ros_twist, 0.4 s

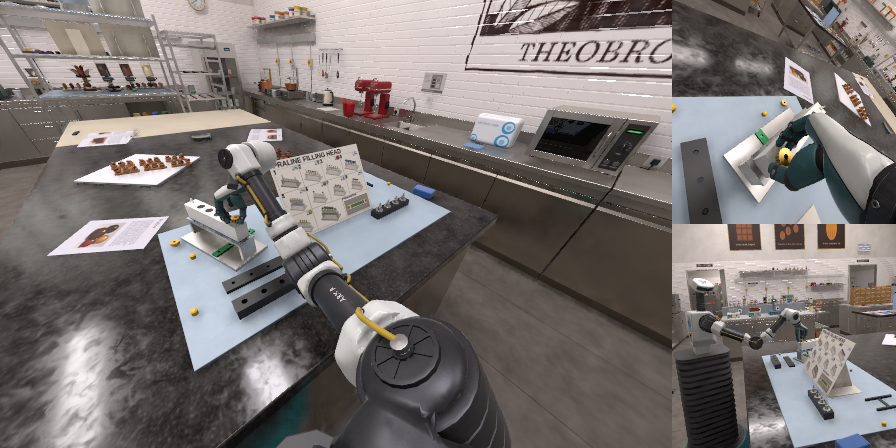R 605 -404 170, 0 -1 -100, 93 38 -1, 27, tips 20 26 124, 25 67 126, 5 69 126, -10 43 56, -22 42 51. Base. Head -58 34. Camera 57 -81 563, 41 -70 -58, -85 -53 3

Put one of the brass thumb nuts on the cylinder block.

twist: {linear: {x: 0.001, y: 0.000, z: 0.001}, angular: {x: -0.01, y: 0.01, z: 1.19}}
gripper: {position: 0.027}
thumb: {thumb_x: -0.008, thumb_y: 0.003, thumb_z: 0.001}
index: {index_x: -0.001, index_y: -0.005, index_z: 0.000}
middle: {middle_x: 0.001, middle_y: -0.006, middle_z: 0.000}
ring: {ring_x: 0.000, ring_y: -0.005, ring_z: 0.016}
little: {little_x: -0.001, little_y: -0.004, little_z: 0.015}
cmd_vel: {linear: {x: 0.000, y: 0.000}, angular: {z: 0.000}}
head: {pan: 0.00, tilt: 0.00}
